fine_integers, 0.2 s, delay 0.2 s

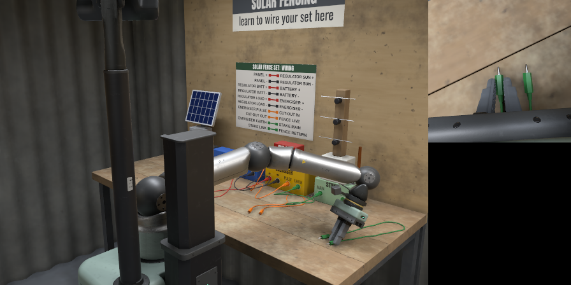R -258 -484 16, 18 47 -87, 93 -36 0, 12. Base. Camera -844 588 630, 71 -66 -24, -68 -73 -1
-25845,-48365,1581,-22979,-15694,-6192,1151,0,0,0

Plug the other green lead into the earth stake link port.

-25699,-48546,2820,-22609,-16100,-6094,0,14,-1,-1
